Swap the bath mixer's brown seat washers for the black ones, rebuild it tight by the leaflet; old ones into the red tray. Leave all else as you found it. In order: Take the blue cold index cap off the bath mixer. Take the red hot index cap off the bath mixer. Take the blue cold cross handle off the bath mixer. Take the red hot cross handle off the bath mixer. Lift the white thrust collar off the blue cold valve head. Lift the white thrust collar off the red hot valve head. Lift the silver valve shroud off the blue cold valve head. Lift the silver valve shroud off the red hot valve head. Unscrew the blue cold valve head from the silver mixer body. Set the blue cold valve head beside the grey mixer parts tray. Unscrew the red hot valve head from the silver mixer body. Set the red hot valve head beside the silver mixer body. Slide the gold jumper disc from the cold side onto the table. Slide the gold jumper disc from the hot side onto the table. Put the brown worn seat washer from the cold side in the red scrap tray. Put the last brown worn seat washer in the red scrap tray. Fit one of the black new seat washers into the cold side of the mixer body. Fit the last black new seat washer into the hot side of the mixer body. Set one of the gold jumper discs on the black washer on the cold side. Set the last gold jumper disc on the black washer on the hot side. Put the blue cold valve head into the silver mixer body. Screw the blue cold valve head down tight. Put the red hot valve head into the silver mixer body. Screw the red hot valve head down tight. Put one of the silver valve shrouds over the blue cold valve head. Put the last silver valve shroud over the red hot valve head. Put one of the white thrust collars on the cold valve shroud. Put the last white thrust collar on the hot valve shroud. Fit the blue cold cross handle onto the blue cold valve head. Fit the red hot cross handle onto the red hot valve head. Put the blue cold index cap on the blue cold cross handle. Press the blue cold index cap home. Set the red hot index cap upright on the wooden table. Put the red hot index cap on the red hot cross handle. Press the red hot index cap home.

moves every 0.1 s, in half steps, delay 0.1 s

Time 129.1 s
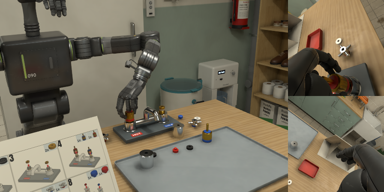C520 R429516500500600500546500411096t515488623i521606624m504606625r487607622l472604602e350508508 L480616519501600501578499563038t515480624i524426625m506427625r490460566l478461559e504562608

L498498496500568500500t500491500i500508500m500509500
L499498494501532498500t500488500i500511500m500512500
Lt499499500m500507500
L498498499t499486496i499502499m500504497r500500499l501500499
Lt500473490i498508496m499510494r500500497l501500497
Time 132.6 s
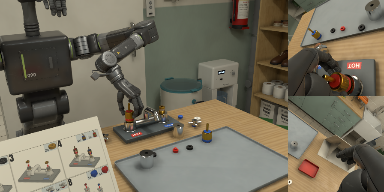C520 R429515500500600500547500411096t515488623i521606624m504606625r487607622l472604602e350507508 L481616518499600501417499556039t516481624i524427625m506427625r490459557l478459551e501548597

L496494499498602499500t500499500i500501500r500500503l501501506
L497494501498594499500t500499500r500500502l501501504
L497496501497584501500r500500502l500501504
L498496499497578501500r500500502l500500502e501510527
L498496499497576501500r500500502
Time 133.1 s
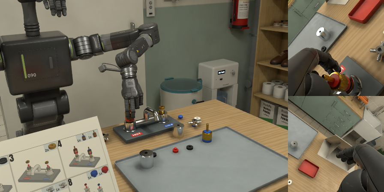C520 R429515500500600500546500411096t515488623i521606624m504606625r487607622l472604602e350508508 L481616518500600502489498599038t515480624i524427625m506427625r490460563l479461558e503553615

L498494499497574501500r500500502
Re503500502 L498496499497572501500e505536489
L498498499497578501500e505550474
L499500502500590500500e504550454
L497496501500602500500t500496500i500503500m500504500
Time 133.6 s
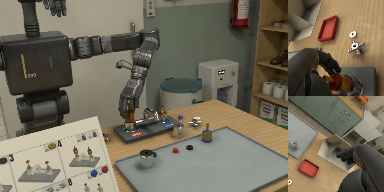C520 R429516500500600500546500411096t515488623i521606624m504606625r487607622l472604602e350508508 L481616518501600500553500585038t515480624i524427625m506427625r490460566l478461559e504560613

L496496499500608500500t500491500i500509500m500510500
L496498499499602502500t500488500i500511500m500512500
L496498499500564500500t500496500i500503500m500502500
L497498501501514498500t500486496i499503498m500503497r500499499l501500499
L499500502501452498500t501474491i498508497m500508495r500500497l501500497e507488540
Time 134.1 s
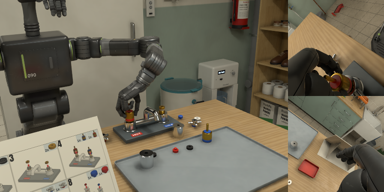C520 R429516499500600500546500411096t515488623i521606624m504606625r487607622l472604602e350508508 L481615518499600500598501520028t516477626i524433626m506434626r490460566l478461559e503565595

L498498503501410498500t502468488i498512496m500512494
L496496502499394497500t502471489r500500497l501500497
L496496499498396499500t503470489i498515496m500515495r500500497
L496496499498404499500l500500498
L496496499498414499500r500500497l500500498
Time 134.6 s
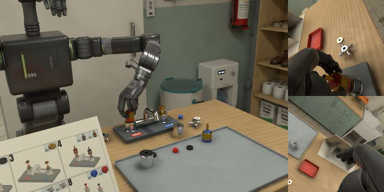C520 R429515500500600500546500411096t515488623i521606624m504606625r487607622l472604602e350507508 L481616518500600501564499577026t515474624i524432625m506433625r490460562l479461556e505563611

L496496499498418499500
L497498501500420500500m499515494r500499497l500499498e500484514
L497498501500420500500
L496498499501418498500
L496498499499410497500t505469488r500499499l500499499
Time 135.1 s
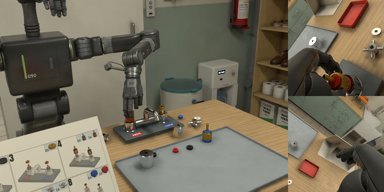C520 R429516500500600500546500411096t515488623i521606624m504606625r487607622l472604602e350508508 L481616518499600500496500600026t514474624i524433625m506433625r490459558l479460553e504560617

L497498501499406497500
L497498501501400498500
L498498499501390498500r499499499l500499499
L497498498501386498500
L498498499501382498500
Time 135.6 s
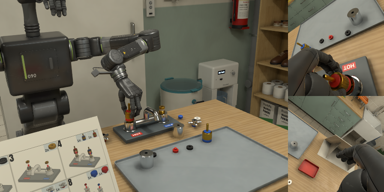C520 R429515500500600500546500411096t515488623i521606624m504606625r487607622l472604602e350508509 L481616518499600499422500562026t515474624i524433625m506433625r490458557l478458551e504558600

L497498501503382499500e463476392
L497498501503384499500t504472490i498513496m500513495r500499500e454442403
L497496501501418498500t502487497i499506499m500506498e462440434
L497496501501468498500t500501500i499500500m500500501r500501500e479462474
L500498500501528498500i500499500m500499500r500501500e500470514
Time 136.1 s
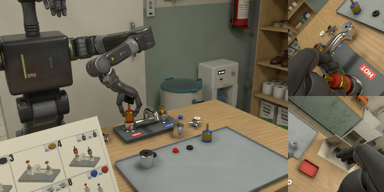C520 R429516499500600500546500411096t515488623i521606624m504606625r487607622l472604602e350508508 L481616518500600499404500472026t515474624i525432625m506432625r490457556l478458551e495550576

L499498502502578501500t500502500i500499500m500499500
L499498502502606501500t500501500i500498500m500498499
L499496502500614500500t500503500i500496500m500497500
L497496501498614499500t500505500i500495500m500496500r500500503l500502503
L497496501498616499500t500503500i500498500r500501503l500501503e526526613
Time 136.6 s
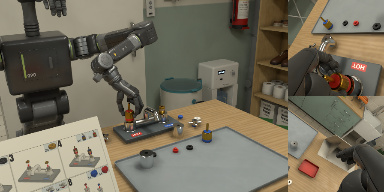C520 R429515500500600500546500411096t515488623i521606624m504606625r487607622l472604602e350507509 L481616518500600500406500533033t515478624i524429625m506429625r490458556l478458551e500548590

L497498501500608500500t500501500m500499500r500501507l501502505
L497498501500602500500l501501503e511524589
L499496502497594501500t500499500r500500504
L499496502497586501500r500500502l500500502
L500498500499580502500r500500502e500508529
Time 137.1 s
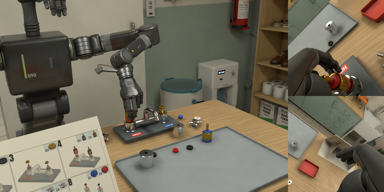C520 R429515500500600500546500411096t515488623i521606624m504606625r487607622l472604602e350508508 L481616518501600501471499596038t515480624i524427625m506427625r490460564l478460556e504554613

L500496500499576502500r500500502l500500502
L501496498499574502500
Re501500503 L498498499500574500500l501500501e504526486
L498498499500580500500e504542472
L497498501500592500500e504550454
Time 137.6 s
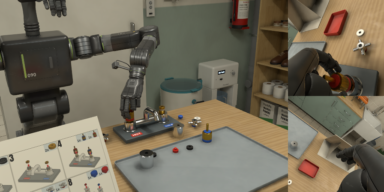C520 R429516500500600500547500411096t515488623i521606624m504606625r487607622l472604602e350507508 L481615518500600500538500592038t515480624i524427625m506427625r490460566l478460559e504557615

L497496501500600500500
L497498501500608500500
L496498499499604502500t500496500i499504500m500504500
L496498499499568502500t500491500i499509500m500509500e490500439
L497498501500530500500t500488500i500512500m500512500
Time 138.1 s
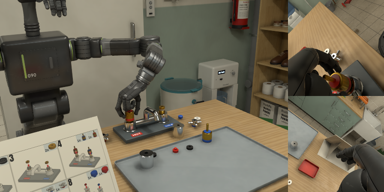C520 R429516499500600500546500411096t515488623i521606624m504606625r487607622l472604602e350507509 L481615518499600500597501523034t515478625i524429626m506429625r490460566l479460559e503565595

L498496503499508497500t500496499i500500499m500500499
Lt501485495i499505497m500503497r500500498l500500499
Lt502474491i498510496m500508495r500500497l500500497
Lt502478493i499509497m500508496r500500497
Lt502476492i498511497m500510496r500500497l501500498
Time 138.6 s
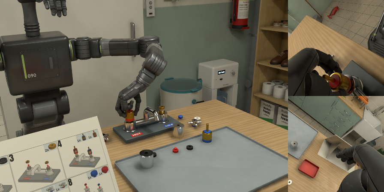C520 R429516500500600500546500411096t515488623i521606624m504606625r487607622l472604602e350507509 L481616518500600499599500517027t515474624i524432625m506433625r490460564l479460558e503564595

L496496499500472500500t502478493m500509497r500500497l501499498
L497496501501428498500t502475492i498512497m500510496r500500497l501499498
L497496501500398500500t503472490i498513497m500511496r500500497l500500498
L497496501500394500500i498513496r500499497l500500498e507488588
L497496501497400501500l500500498
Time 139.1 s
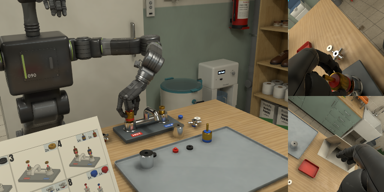C520 R429515500500600500546500411096t515488623i521606624m504606625r487607622l472604602e350507509 L481616518501600500583499555026t515474624i524433625m506433624r490460560l479460554e504564605

L496496499498410499500r500499498l500499498
L496496499500416500500
L496496499500420500500r500499498
L497496501500420500500
L497496501500420500500
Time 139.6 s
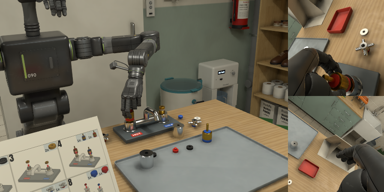C520 R429516500500600500546500411096t515488623i521606624m504606625r487607622l472604602e350507509 L481616518500600500518500598026t514474624i524433625m506433624r490458557l479459551e504562617

L496496499500414500500
L497496501501408498500
L498496499501404498500
L498496499501394498500e492486406
L498496499501386498500
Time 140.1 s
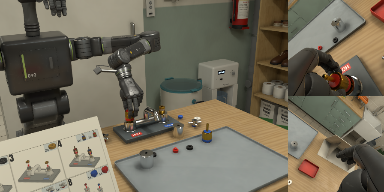C520 R429515500500600500546500411096t515488623i521606624m504606625r487607622l472604602e350507509 L481616518500600499445500583026t514474624i524433625m506432624r490458556l479459551e504561609

L498496499503382499500t506473490m499512495r499499500l500499500e477488385
L498496499503382499500e470486389
L497498501503384499500e458462393
L497496501504394498500t503480494i499509498m500508497e455444411
L497496501504438498500t501494499i500503500m500502500e469450449
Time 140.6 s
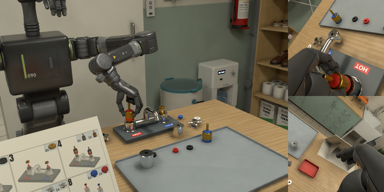C520 R429515500500600500546500411096t515488623i521606624m504606625r487607622l472604602e350507509 L481616518499600498400499496026t515473624i523432625m505433624r490457556l478458551e499556582

L499496502503488499500t499501500i500499500m500499500e488466490
L501496503502548501500t500502500m500499500e508472532
L499498502502590501500t500502500i500499500m500499500
L498496503500612500500t500502500i500498500m500498500
L498498503500614500500t500502500i500497500m500497500
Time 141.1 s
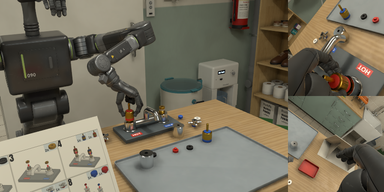C520 R429515500500600500547500411096t515488623i521606624m504606625r487607622l472604602e350507509 L481615518500600499400500502031t515477624i524431625m505430625r490457556l478458551e497547582

L499498502501614498500
L497498501501612498500t500502500i500499500m501499500r501502503l500501501
L497496501500606500500r500501504l501502505e515522601
L499496502499600502500i500499500r500503505l500501503
L499498502500590500500m500499500r500501506l500501505
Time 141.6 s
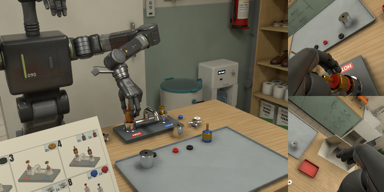C520 R429516500500600500546500411096t515488623i521606624m504606625r487607622l472604602e350507508 L481615518500600501447499585036t515479624i524428625m506428625r490459559l478459553e503553608

L499498502498582499500l500501504
L500498500499578502500r500499503
L501496498499576502500r500500502l501501502
L501496498499576502500
L498498499498576499500e502528482
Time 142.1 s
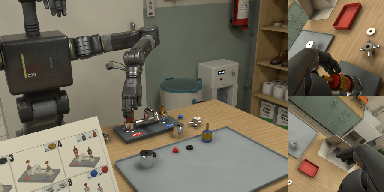C520 R429515500500600500546500411096t515488623i521606624m504606625r487607622l472604602e350507508 L481615518500600501518499598038t515479624i524427625m506427625r490460565l478461559e504556616

L497498501500584500500e504542469
L498498503500596500500
L497496501500604500500t500495500i500504500m500504500
L497500501500610500500t500489500i500510500m500510500
L496498499500592500500t500489500i500511500m500511500
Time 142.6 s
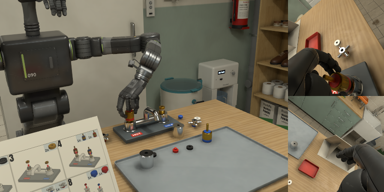C520 R429515500500600500546500411096t515488623i521606624m504606625r487607622l472604602e350507508 L481615518501600500582500557036t515478624i524428625m506428625r490460566l479461559e504563605

L496498499500554500500t500500499i500502500m500501500
L497498501501496498500t500487496i499503498m500501498r500500499l500500499
L499498502501436498500t501475492i498508497m500506497r500500497l500500497
L499496502500400500500t502468489i498512496m500510496l501500497
L496496502498392499500i498513496r500500497e507488584
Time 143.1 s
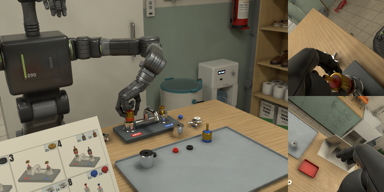C520 R429516499500600500547500411096t515488623i521606624m504606625r487607622l472604602e350507509 L481615518500600500593500536027t515475624i524432625m506433624r490460565l479461558e504565600

L496496499498400499500t504470489i498515496m500513495r500500497l501499497
L496496499500410500500
L496496499499416502500r500500497l500500498
L496496499500420500500r500500497l500500498
L496496499501420498500
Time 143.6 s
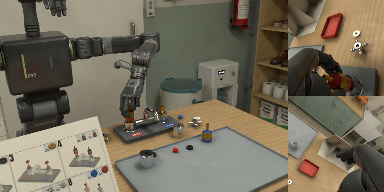C520 R429515500500600500546500411096t515488623i521606624m504606625r487607622l472604602e350507508 L481615518500600500533500594026t514474624i525433625m506433624r490460560l479460554e504562616

L496498499501418498500
L497496501500414500500t506470489r500499498l500499499
L497496501500408500500
L498498499501402498500
L497498498502394497500t506470489r499499499l500499499e493484405
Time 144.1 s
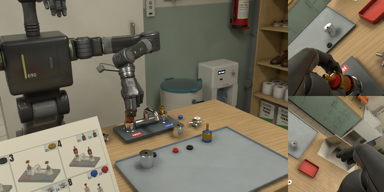C520 R429516500500600500546500411096t515488623i521606624m504606625r487607622l472604602e350507508 L481615518499600499460500592026t514474624i525433625m506432625r491460557l479460552e504562613

L497496498502386497500
L498496499501384498500
L498498499503384499500r500498499e468488388
L497498501503382499500e459462394
L497496501504394498500t504478493i498511497m499510497r500499500e455442411
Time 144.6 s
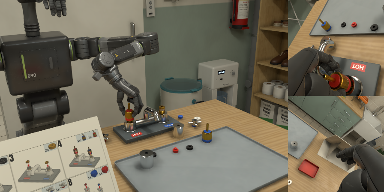C520 R429515500500600500546500411096t515488623i521606624m504606625r487607622l472604602e350507509 L481615518499600498401499517026t514474624i525433625m506433624r490458556l478459551e501559587

L497496501504436498500t501494498i499503499m500503499r500501500e469452449
L497496501503490499500t500501500i500499500m500499500e485464490
L499498502502548501500t500501500i500499500m501499500r500501500e506472528
L499498502502590501500t500502500i500499500m500499500
L499496502501608498500t500502500i500498500m500498500
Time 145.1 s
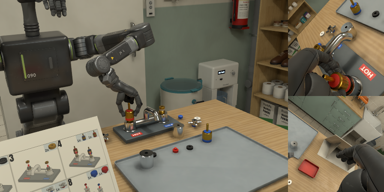C520 R429516499500600500546500411096t515488623i521606624m504606625r487607622l472604602e350507509 L481615518500600499401500483030t514476624i525431625m506430625r490458556l478459551e496548578

L499496502501612498500t500505500i500496500m500496500r500501502l500501501
L498498503500614500500i499497500m500496500r500501506l500501504
L499496502500612500500t501502500m500499500r500500504l500501503e523524611
L499496502498608499500r500500503l501501505
L497496501498602499500r500500502l500500503
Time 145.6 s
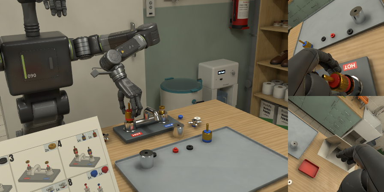C520 R429515500500600500546500411096t515488623i521606624m504606625r487607622l472604602e350508509 L481615518500600501432499573039t514481624i524427625m506426625r490460561l478460554e503552603

L499500502499592502500l500500503
L500498500499584502500r500500502
L502498501500578500500r500500502e498504518
L500498500500576500500r500500502l501500501
L498496499499576502500r500500502
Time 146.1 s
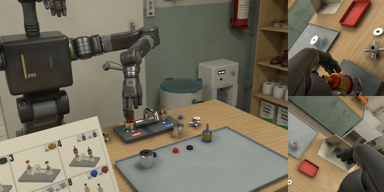C520 R429516500500600500546500411096t515488623i521606624m504606625r487607622l472604602e350508509 L481615518501600500506500600038t515480624i524427625m506427625r490460564l478460558e504556616

Re503500499 L498496499499578502500r500500502e504530479
L500498500500586500500l500501501e504544464
L499500502500594500500t500499500i500501500
L496498499500574500500t500494500i500506500m500506500
L496496499500540500500t500489500i500512500m500511500
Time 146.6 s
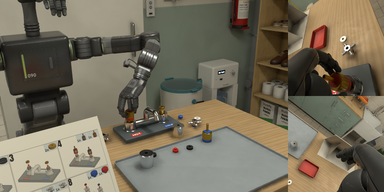C520 R429515500500600499546500411096t515488623i521606624m504606625r487607622l472604602e350508508 L481615518500600500572500570038t515480624i524427625m506427625r490460566l479461559e505562609

L497496501500514500500t500489500i500511500m500511500
Lt500496499i499500499m500499499
Lt501484495i498504497m500503497r500500498l500499498
Lt502473491i498510496m500509495r500500497l501500497
Lt503471490i498514496m499512495r500500497l501499497
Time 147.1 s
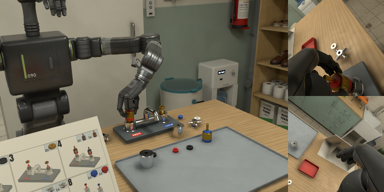C520 R429515500500600500546500411096t515488623i521606624m504606625r487607622l472604602e350508508 L481615518500600500583500555028t515476624i524432625m506432625r490460566l478461559e504563605

L494496501498488499500t503471490i498516496m499515495r500500497l501499498
L496496499499452497500r500500497l500500498
L497496501501420498500r500500497l500500498e502484556
L497496501500410500500t503470489i498515495m500513495r500500497l500500498
L497498501497414501500
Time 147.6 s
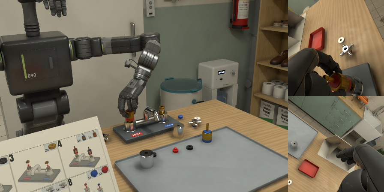C520 R429515500500600500546500411096t515488623i521606624m504606625r487607622l472604602e350508508 L481615518501600500563499578026t515475624i524433625m505434625r490460561l479460555e505562611

L497498501500418500500r500499497l500499498e500484526
L497498501500420500500
L497498501500420500500
L497498501500418500500r499499499l500499499e498484482
L497498501500414500500
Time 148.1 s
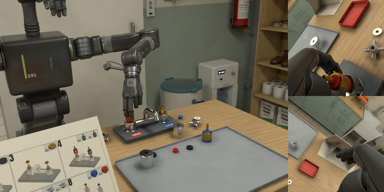C520 R429516500500600500546500411096t515488623i521606624m504606625r487607622l472604602e350508508 L481615518500600500495500600026t514474624i524434625m505433625r490459557l478459552e504559617

L497498501501406498500
L497498501503398499500t505470489r500499499l500500499e493480416
L497498501502388501500
L497498501501384498500e476480386
L497498501503384499500
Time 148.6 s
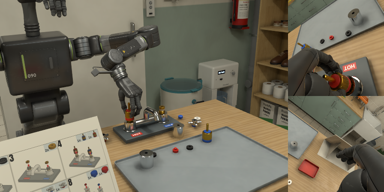C520 R429516500500600500546500411096t515488623i521606624m504606625r487607622l472604602e350508508 L481615518499600499421500561026t514474624i524434625m505433625r490458556l478458551e503554600

L497498501503384499500e463488392
Re500500500 L497498501503384499500t505473491i498513496m500512495r500499500e455466404
L497498501503418499500t502487497i499506498m500506498e462462434
L497498501503466499500t500501500i500499500m500500501r500501500
L497498501502526501500m500499500r500501500
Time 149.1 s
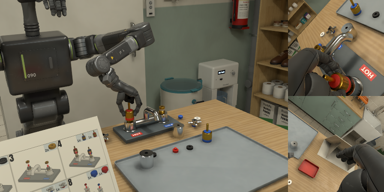C520 R429516499500600500546500411096t515488623i521606624m504606625r487607622l472604602e350508508 L481615518501600499404500472026t514474624i524433625m505433625r490457556l478458551e494547576

L498498503502574501500t501501500i500499500m500499500e520494549
L498498503502602501500t501502500i500498500m500498499
L496498502500610500500t501499500i500501500m501500500r500501504l501502504e532502593
L496498502500612500500i499505500m501500500r500502510l501503509
L496496502500610500500t500499500m501499500
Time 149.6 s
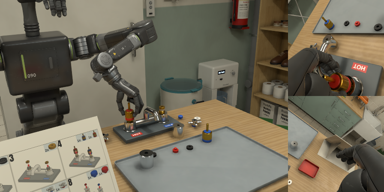C520 R429516500500600500546500411096t515488623i521606624m504606625r487607622l472604602e350508509 L481615518500600500405500532032t515478624i524431625m505431625r490458557l478459552e499546589

L497496501500582500500t500497500i499501500m500501500
L497498501500542500500t501484497i499507498m500507498r500499500l500499500
L496498499500482500500t502473492i499513496m500512496r500500497l501500497e497492483
L497498501499426502500t501478494i499512497m500509497r500500497l501500497
L498498499500394500500t502477493i498513496m499511496r500500497l501500497e475476400
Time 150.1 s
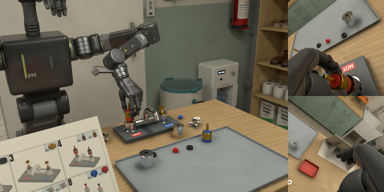C520 R429515500500600500546500411096t515488623i521606624m504606625r487607622l472604602e350508508 L481615518500600500432500573027t515475624i524432626m506432625r490459564l479461558e503550603

L498498499500384500500t504474492i498515496m499512496r500500497l501500497
L497496501501382498500t505471490i498516495m499514495r500500497e464490398
L499496502501382498500t505472490i498515495m500513495l500500498
L497496501501418498500t502487497i499507498m500506498r500499500l500499500
L497496501501466498500t499500500i500499500m500499500r500500502l500500501
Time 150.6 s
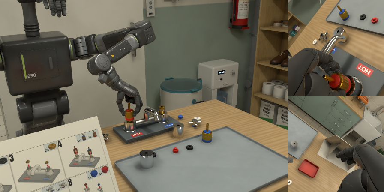C520 R429515499500600500546500411096t515488623i521606624m504606625r487607622l472604602e350508509 L481615518500600499401500484026t513475624i524433625m506433625r490460560l479461554e495547579

L497498501500526500500t500501500i500499500m500499500e505490515
L498498503500576500500t501502500i499498500m500499500
L498498503500606500500t500502500i499498500m500498500
L498498503500612500500t500504500i500496500m500496500e537508601
L497496501500612500500
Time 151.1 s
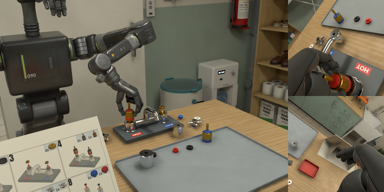C520 R429515500500600500546500411096t515488623i521606624m504606625r487607622l472604602e350508509 L481615518500600500401500514032t513478624i524430625m506430625r491460561l479461555e498546585

L497496501500612500500t501502500m500498500r500500502l500500502
L497498501500610500500i500499500l500500503e519524606
L497498501499602502500t501500500r500500502
L498496499499594502500r500500502l500500502
L500496500499584502500t501499500l500500502
